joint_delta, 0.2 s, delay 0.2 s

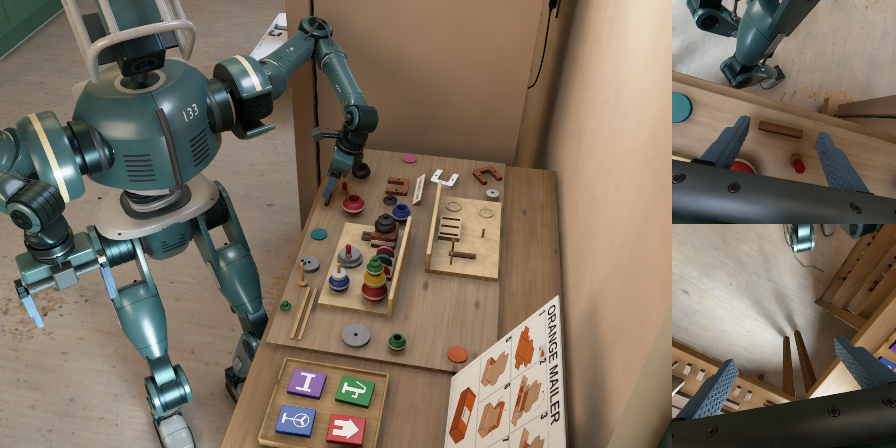R joints -22 134 29 112 -51 76 -143, 392 -278 262, 0 0 -100, 0 100 0, 110. L joints 88 127 -107 138 -83 88 -121, 114 383 63, -25 -30 -92, -76 65 0, 75. Torso joints 355. Base. Camera 1287 -307 1088, -65 39 -65, 53 85 -2

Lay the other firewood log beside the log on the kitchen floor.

R499500500501499499501500 L493498474500481483486500 B500500500
